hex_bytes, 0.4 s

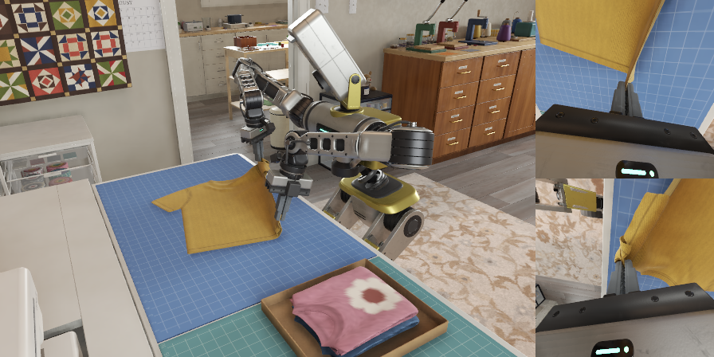R -48 537 1352, 6 100 6, -63 8 -77, 4. L 15 556 970, -26 96 -7, 93 26 27, 3. Base. Camera 1395, -1 42 91, 100 3 0

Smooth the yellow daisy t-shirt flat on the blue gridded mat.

80282C7FD8308017FCFFF80D7FD7FF78B806804FFF800800800
